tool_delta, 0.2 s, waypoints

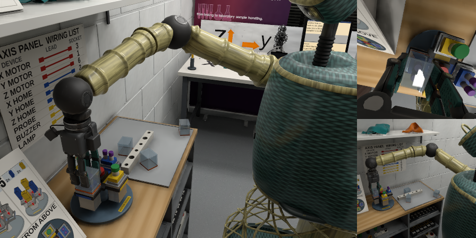R -234 497 590, 0 100 0, 30 0 95, 42. Camera 653, 2 48 88, 100 -3 0

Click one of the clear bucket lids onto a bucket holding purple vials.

R500500512500500500492
